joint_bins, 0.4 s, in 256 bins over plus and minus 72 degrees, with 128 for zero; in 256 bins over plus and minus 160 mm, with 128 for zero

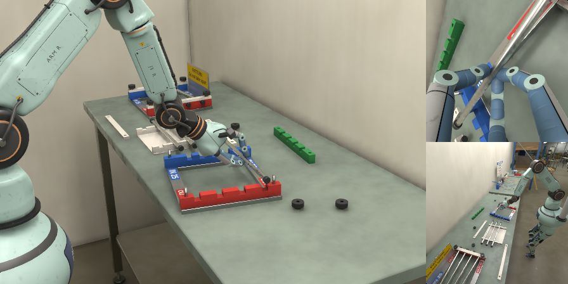R joints -16 37 119 32 -31 165, 589 109 61, 74 -5 -67, -67 5 -75, 5, tips 0 -18 146, 5 4 145, -5 4 146. Torso joints 317. Base. Camera 4 -1045 623, 37 85 -37, 91 -42 -4

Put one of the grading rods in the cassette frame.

129 132 128 122 125 132 9 128 128 128 128 128 128 128 128 128 128 128 128 128
